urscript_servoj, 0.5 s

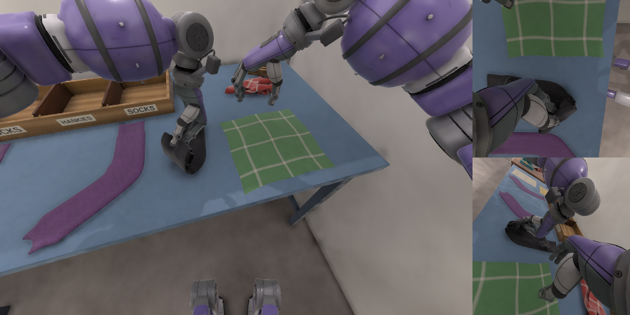R joints 112 35 -59 94 93 -79 -19, 549 -50 142, 0 0 -100, 26 96 0, 62, tips 15 9 124, 21 86 125, 4 86 125, -13 86 121. L joints 131 28 -98 86 103 -106 21, 456 142 80, -69 52 -51, -40 31 86, 2, tips 16 -34 126, 22 -51 126, 4 -51 126, -13 -47 121. Torso joints 282. Base. Head 0 54. Camera 196 0 374, 59 0 -81, 0 -100 0
servoj([1.9600, 0.6105, -1.0213, 1.6366, 1.6208, -1.3835, -0.3398]) # right
rq_move(90) # right
set_thumb([0.015, 0.009, 0.124]) # right
set_index([0.021, 0.086, 0.125]) # right
set_middle([0.004, 0.086, 0.125]) # right
set_ring([-0.013, 0.086, 0.121]) # right
servoj([2.2817, 0.4865, -1.7094, 1.5045, 1.8022, -1.8453, 0.3702]) # left
rq_move(250) # left
set_thumb([0.016, -0.034, 0.126]) # left
set_index([0.022, -0.051, 0.126]) # left
set_middle([0.004, -0.051, 0.126]) # left
set_ring([-0.013, -0.047, 0.121]) # left
set_torso([0.282])
set_base([0.000, 0.000, 0.0000])
set_head([-0.0006, 0.9425])

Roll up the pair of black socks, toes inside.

rq_move(91) # right
set_thumb([0.015, 0.008, 0.124]) # right
set_index([0.020, 0.086, 0.125]) # right
set_ring([-0.013, 0.087, 0.121]) # right
servoj([2.3116, 0.4113, -1.8142, 1.4089, 1.8772, -1.8788, 0.3330]) # left
rq_move(255) # left
set_thumb([0.017, -0.059, 0.117]) # left
set_index([0.020, -0.037, 0.120]) # left
set_middle([0.005, -0.044, 0.123]) # left
set_base([0.000, 0.000, -0.0004])
set_head([-0.0018, 0.9422])
